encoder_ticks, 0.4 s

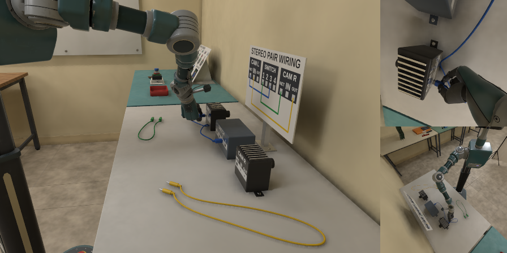R joints 78 33 -123 76 -135 29 55, 678 -148 61, 88 33 -35, -26 -27 -93, 0, tips 25 52 118, 21 73 127, 5 40 64, -10 38 58, -21 38 54. Torso joints 803. Base. Camera -256 -862 463, 72 59 -37, 64 -77 0
2934,2420,653,2915,510,2376,2679,0,25,52,118,21,73,127,5,40,64,-10,38,58,-21,38,54,803,0,0,2048

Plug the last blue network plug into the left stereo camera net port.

2944,2405,638,2895,546,2381,2651,0,26,62,113,21,58,124,5,40,65,-10,37,59,-20,37,55,803,0,0,2048
